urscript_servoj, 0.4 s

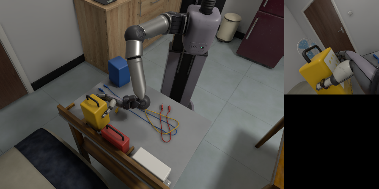R joints 103 39 30 84 39 99 42, 554 -443 132, 73 -67 -14, -67 -74 8, 81, tips 12 -9 103, 17 91 101, 3 85 106, -11 86 102. Torso joints 707. Base. Camera 1048 -235 788, -68 -3 -73, -12 99 7
servoj([1.8039, 0.6799, 0.5198, 1.4589, 0.6827, 1.7321, 0.7292])
rq_move(0)
set_thumb([0.012, -0.009, 0.103])
set_index([0.017, 0.091, 0.101])
set_middle([0.003, 0.085, 0.106])
set_ring([-0.011, 0.086, 0.102])
set_torso([0.707])
set_base([0.000, 0.000, 0.0000])

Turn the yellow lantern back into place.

servoj([1.7626, 0.6493, 0.5190, 1.4046, 0.6633, 1.7624, 0.7818])
rq_move(35)
set_thumb([0.013, 0.018, 0.105])
set_index([0.017, 0.074, 0.105])
set_middle([0.004, 0.063, 0.105])
set_ring([-0.011, 0.078, 0.104])
set_base([0.000, 0.000, 0.0004])
